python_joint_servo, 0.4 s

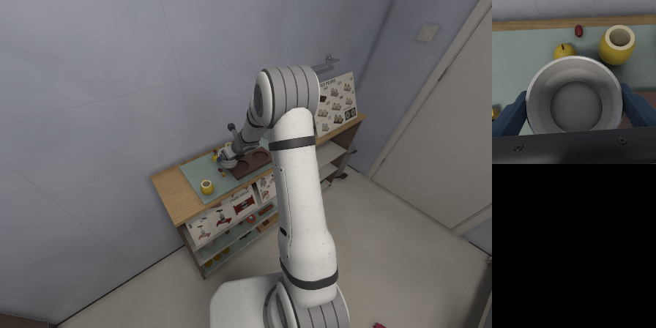R joints -4 33 110 -91 -17 -110, 682 112 903, 54 33 -77, 52 -86 -1, 99. Torso joints 467. Camera 5 137 1502, 71 -11 -70, -16 -99 0
arm.servo_j([-0.074, 0.584, 1.921, -1.584, -0.298, -1.923])
arm.gripper.move(0.099)
torso.move(0.467)

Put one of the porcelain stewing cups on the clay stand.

arm.servo_j([0.020, 0.581, 1.967, -1.486, -0.312, -2.058])
arm.gripper.move(0.091)
